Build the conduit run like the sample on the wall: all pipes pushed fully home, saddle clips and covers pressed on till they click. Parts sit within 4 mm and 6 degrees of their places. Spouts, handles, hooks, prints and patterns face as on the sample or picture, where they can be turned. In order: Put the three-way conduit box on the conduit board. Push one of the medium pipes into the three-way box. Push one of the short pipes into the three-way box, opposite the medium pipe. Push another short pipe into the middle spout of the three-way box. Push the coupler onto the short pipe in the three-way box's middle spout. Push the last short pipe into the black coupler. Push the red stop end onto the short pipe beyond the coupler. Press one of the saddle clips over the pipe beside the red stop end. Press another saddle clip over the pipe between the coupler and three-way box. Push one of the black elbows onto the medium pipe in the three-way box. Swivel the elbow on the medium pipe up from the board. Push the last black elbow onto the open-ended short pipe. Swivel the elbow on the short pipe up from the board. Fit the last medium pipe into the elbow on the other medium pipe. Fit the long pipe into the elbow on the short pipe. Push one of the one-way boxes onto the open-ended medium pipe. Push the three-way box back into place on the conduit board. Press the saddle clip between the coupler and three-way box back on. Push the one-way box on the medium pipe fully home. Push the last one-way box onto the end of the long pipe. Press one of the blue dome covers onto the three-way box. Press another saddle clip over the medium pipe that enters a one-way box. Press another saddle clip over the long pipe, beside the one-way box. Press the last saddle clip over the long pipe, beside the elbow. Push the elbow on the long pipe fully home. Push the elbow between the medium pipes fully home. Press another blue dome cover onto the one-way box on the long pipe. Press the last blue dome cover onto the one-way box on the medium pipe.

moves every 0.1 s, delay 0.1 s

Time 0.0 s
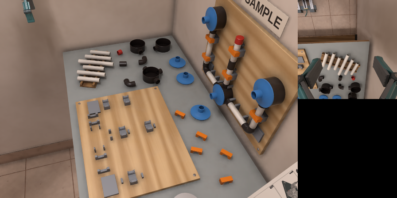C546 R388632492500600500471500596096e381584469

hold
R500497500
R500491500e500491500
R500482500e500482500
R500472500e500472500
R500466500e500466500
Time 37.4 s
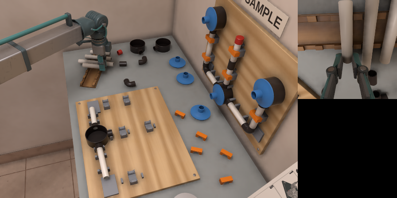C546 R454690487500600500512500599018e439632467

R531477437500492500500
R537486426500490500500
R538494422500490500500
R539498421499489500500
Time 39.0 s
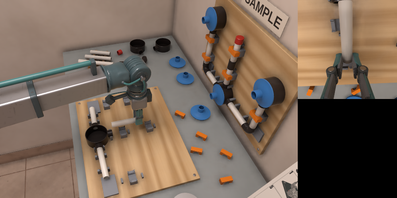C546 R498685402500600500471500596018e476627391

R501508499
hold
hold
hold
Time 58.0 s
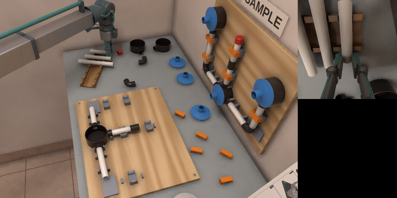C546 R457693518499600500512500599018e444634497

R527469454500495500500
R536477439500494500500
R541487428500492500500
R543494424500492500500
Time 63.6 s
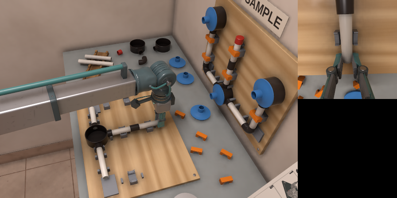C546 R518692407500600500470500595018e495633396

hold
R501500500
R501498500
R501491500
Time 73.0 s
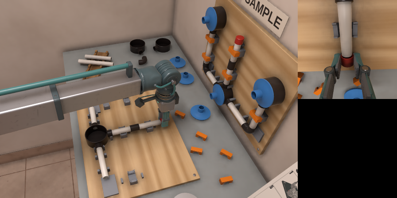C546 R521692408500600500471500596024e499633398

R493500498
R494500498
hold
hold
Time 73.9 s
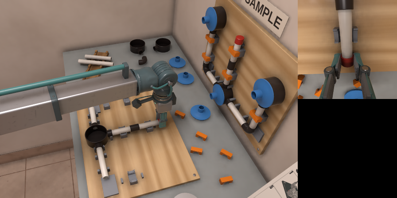C546 R519692408501600501471499596024e496633396

R488500496
hold
hold
R496500499
R499500500
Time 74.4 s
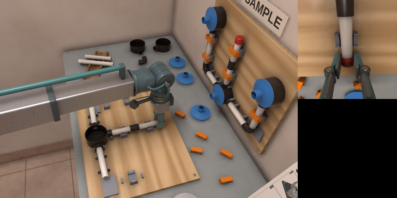C546 R517692407501600501471499596024e493633395

R501500500
R502500501499500501513
hold
hold
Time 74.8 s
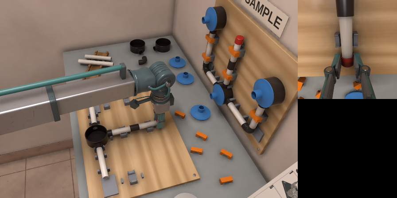C546 R517692407500600501470500596024e494633396

hold
hold
hold
R500498500
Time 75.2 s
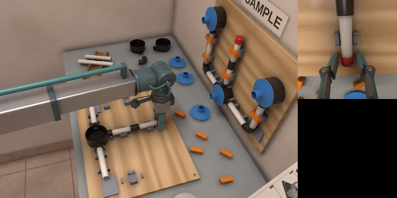C546 R517692407500600500471500596037e495633396

R500492500
R501485500500499500500
R507480498500496500500
R516479495500492500515
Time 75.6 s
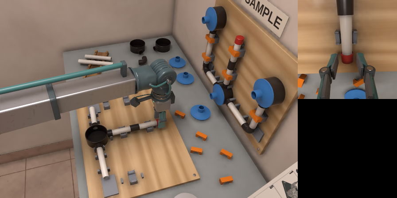C546 R518689407500600500470500595037e495632396

R534483490500483500500
R552488485500474500500
R568494480500466500500
R576500477500462500500
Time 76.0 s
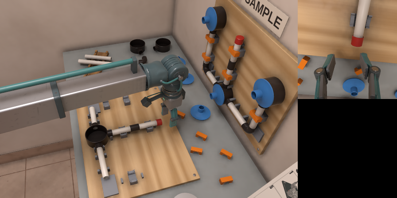C546 R528684404500600500452500588052e503626395

R574507478500462500500
R566513480500466500500
R548518486500475500500
R530519491500485500500
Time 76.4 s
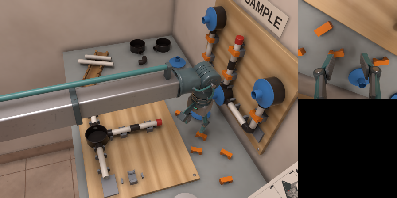C546 R552686398500600500422500562052e526628390

R514514496500492499500
R505508498
hold
hold
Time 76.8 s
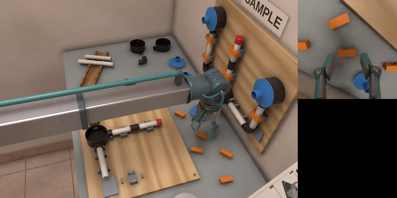C546 R557690396500600500416500554052e534632388

hold
R500508500
R500515500499501501500
R499521500
R500520500
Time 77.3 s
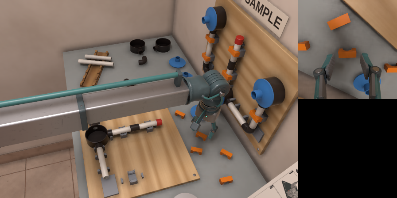C546 R557692396500600500416500554052e533634388

R500513500
R500506500
hold
R500501500500500500476
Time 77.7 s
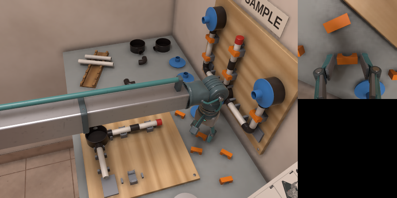C546 R557697396499600499416500554052e534638388

hold
hold
hold
hold
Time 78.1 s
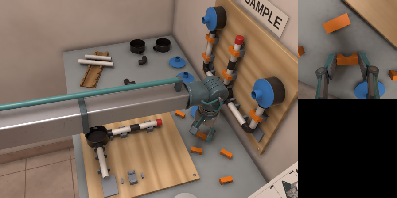C546 R557698396499600499416500554041e534639388

hold
hold
hold
R500493500
R498485500
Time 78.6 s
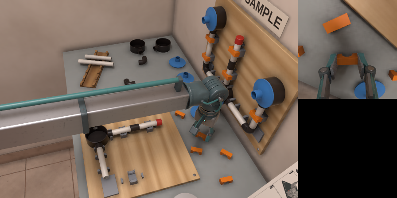C546 R557698396499600499416500554039e534639388

R491471502500503500500
R481461504500508500500
R463459507500515499500
R445465510500522499500
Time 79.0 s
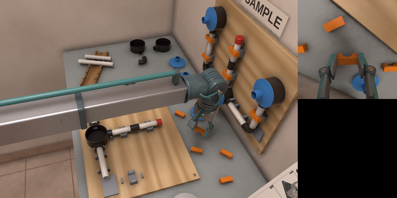C546 R554689397500600499419500558039e532632388

R431477512500527500500
R424487513500530500500
R423496513501531500500
R424501513501531500500
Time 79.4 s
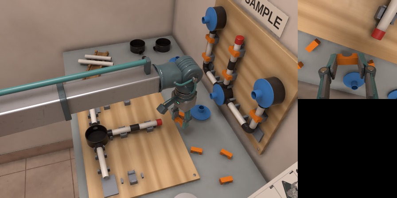C546 R533681400500600499439501579039e512624390

R432505512501528500500
R443508510500523501500
R462511507500516501500
R478513504500509501500
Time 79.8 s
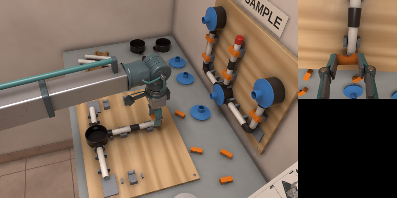C546 R511683403501600500465500594039e490625392

R491510502
hold
hold
hold
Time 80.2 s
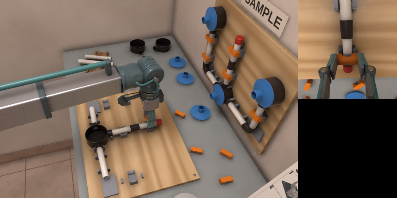C546 R507686404500600500470500595039e485627393

R500501499
R500503499500501501500
R500506499
R500507500
R500508500
R500508500
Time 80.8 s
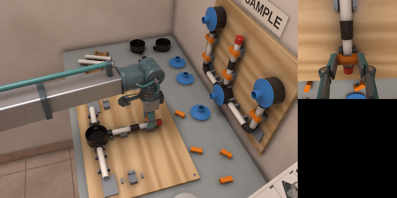C546 R507687404499600500471500596039e486629393

R500510500
R500511500
R500511500
R500512500
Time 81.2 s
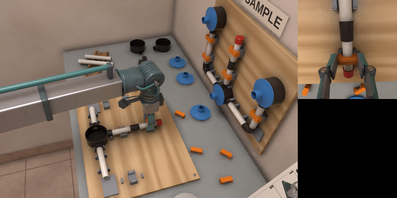C546 R507689404499600500471500596039e486631393

R500513500
hold
hold
R500505500
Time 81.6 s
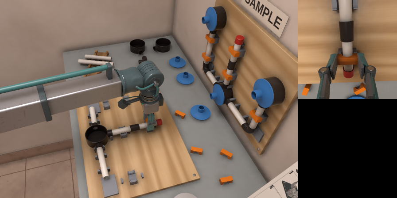C546 R507690404500600500471499596039e486631393

R500499499
R500497499
hold
hold
